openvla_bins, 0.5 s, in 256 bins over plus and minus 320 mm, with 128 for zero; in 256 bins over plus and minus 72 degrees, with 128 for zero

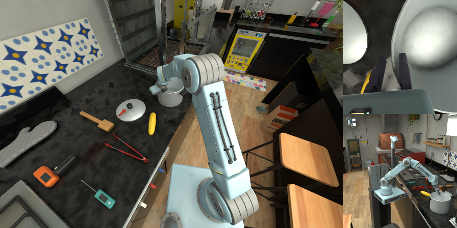R -82 -156 792, -25 32 92, 77 -51 38, 27. Base. Head 8 52. Camera 1567, 0 -61 -79

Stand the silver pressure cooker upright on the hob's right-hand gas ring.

128 130 130 128 128 128 1 128 128 128 128 128
